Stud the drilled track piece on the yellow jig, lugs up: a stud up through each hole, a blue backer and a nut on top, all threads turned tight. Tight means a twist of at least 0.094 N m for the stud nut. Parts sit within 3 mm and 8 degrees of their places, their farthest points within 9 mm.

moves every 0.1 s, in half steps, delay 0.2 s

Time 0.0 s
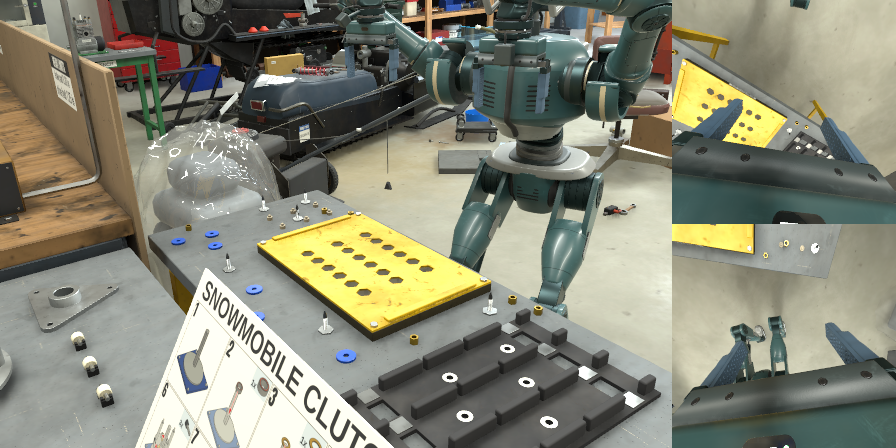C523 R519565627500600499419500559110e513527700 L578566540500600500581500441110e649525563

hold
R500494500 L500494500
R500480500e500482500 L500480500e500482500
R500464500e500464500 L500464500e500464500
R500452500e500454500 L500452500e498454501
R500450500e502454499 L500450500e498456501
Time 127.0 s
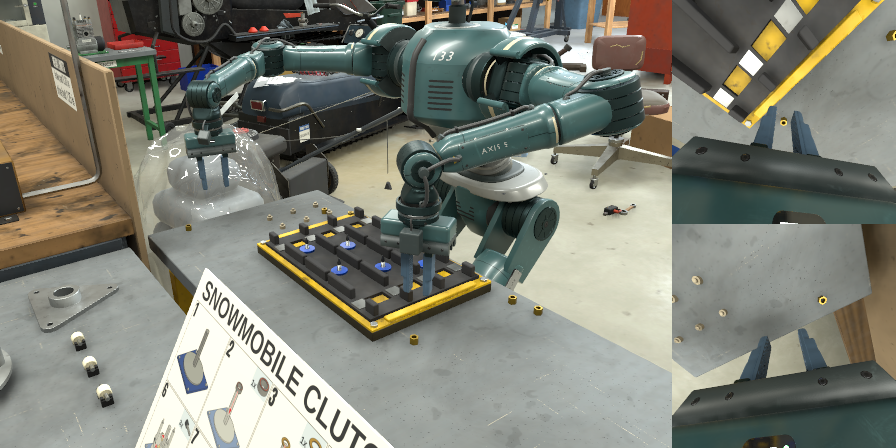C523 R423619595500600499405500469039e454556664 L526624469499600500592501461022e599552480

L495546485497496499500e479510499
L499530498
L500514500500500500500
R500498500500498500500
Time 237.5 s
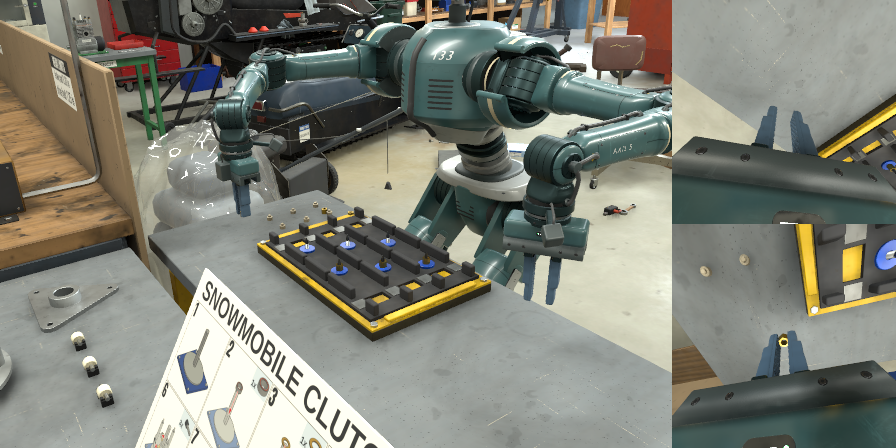C523 R444622559500600499554499416012e456559633 L571618452499600499410500544021e635563492

R578498446500440500500e521502447
R578498446498442501500e523500447
R577498447498442501500
R572500452500446500500
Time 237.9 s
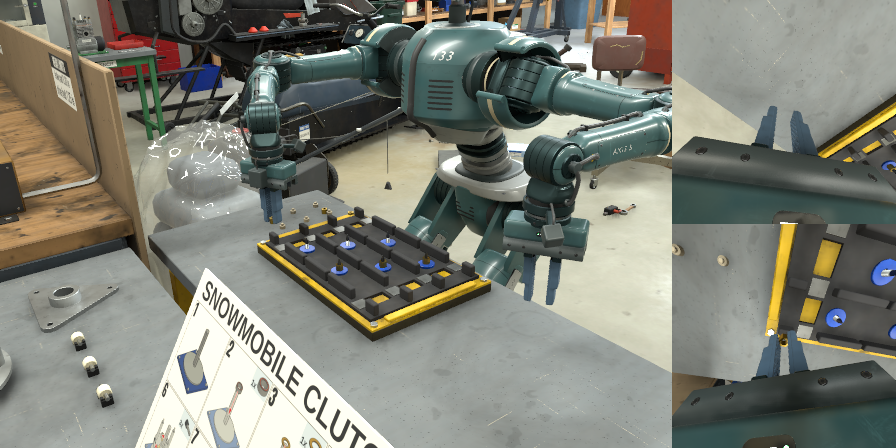C523 R463622546500600499587499451012e459559623 L571618452499600499410500544021e635563492

R560500459500456500500
R541500474500470500500
R520500486500484500500
R506502495
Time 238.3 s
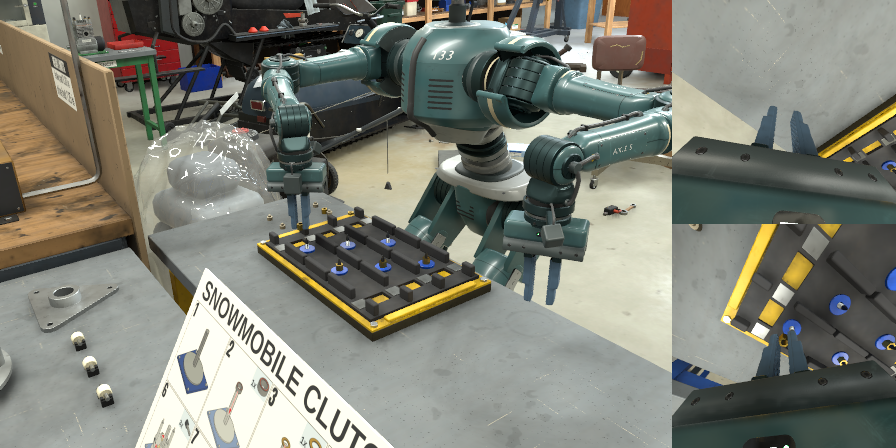C523 R477622537500600499599500485012e465560612 L571618451499600499410500544021e635563492

hold
R500502500
R500504500
hold
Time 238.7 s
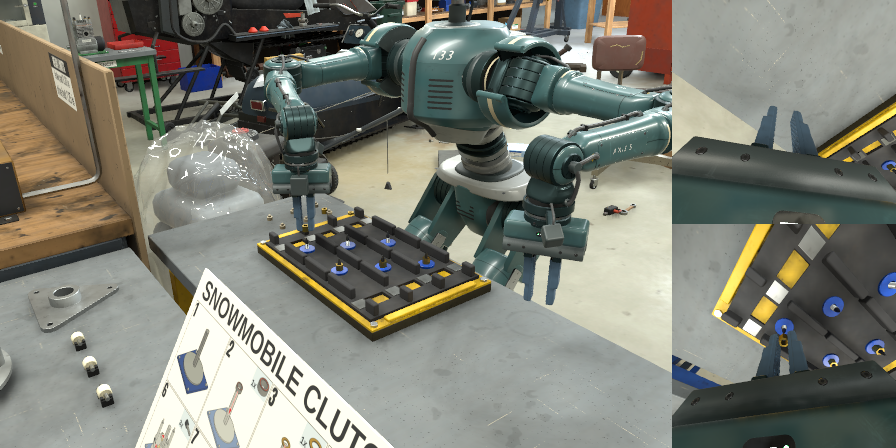C523 R479622536500600499599500490012e466560610 L571618452499600499410500544021e635563492

hold
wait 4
R499498503
hold
R500500500
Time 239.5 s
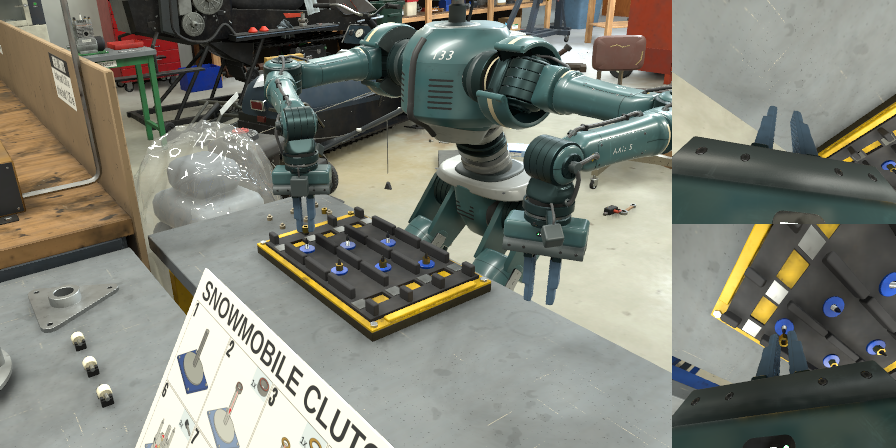C523 R479622536500600499599500489012e466560610 L571618452499600499410500544021e635563492

hold
hold
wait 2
R499504498
R501510497
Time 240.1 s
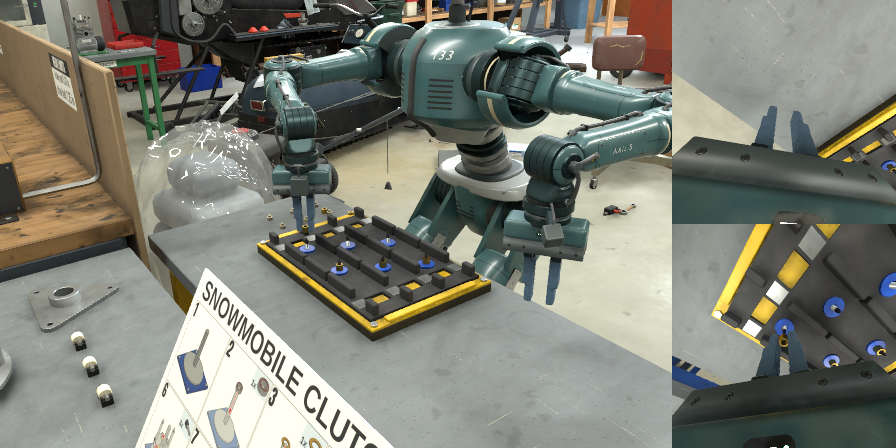C523 R478622536500600499599500489012e466560610 L571618452499600499410500544021e635563492

R502516499
R500520500
R500522500
R500524500
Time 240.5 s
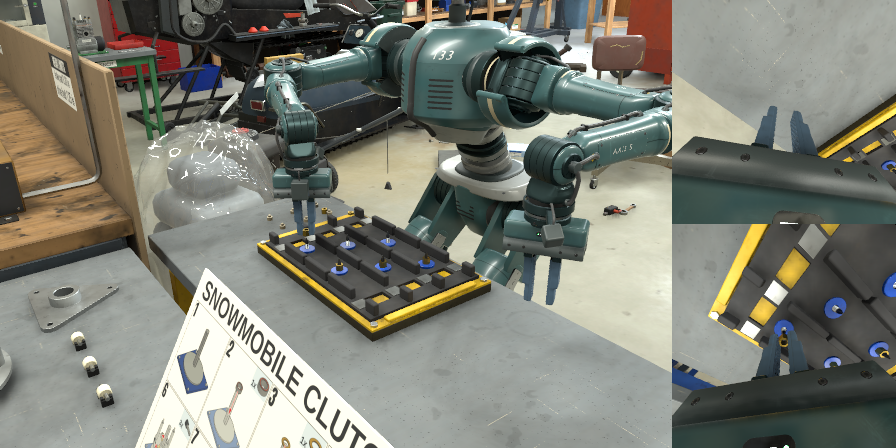C523 R479625535500600499599500489012e467561610 L571618452499600499410500544021e635563492

R500522500
R500518500
R500512500
R500506500500506500500e501496497
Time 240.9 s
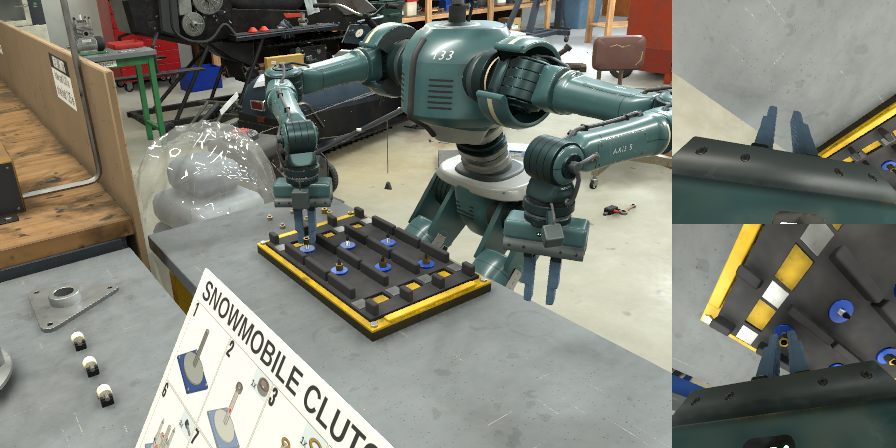C523 R479629535500600499599500489012e467564609 L571618452499600499410500544021e635563492

R500502500500534500500e500494500
R500502500500570500500
R500502500500596500500
R502502499499608498500e500500500
